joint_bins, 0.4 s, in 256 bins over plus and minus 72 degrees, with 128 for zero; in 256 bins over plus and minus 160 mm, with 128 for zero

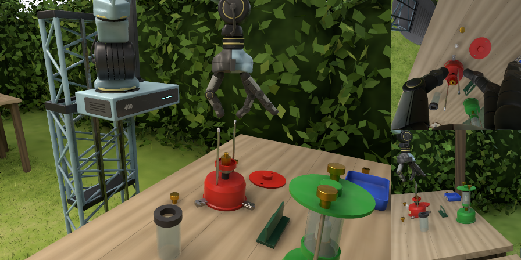R joints 39 16 47 130 -18 41 -7, 520 25 233, 0 0 -100, 89 47 0, 34, tips 0 -29 176, 30 117 163, 0 28 178, -30 122 160. Torso joints 570. Camera 876 -686 426, -53 79 -31, 83 56 0

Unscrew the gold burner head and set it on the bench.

124 125 111 120 139 136 176 56 128 128 128 128 130 127 128 128 128 128 129 127 128
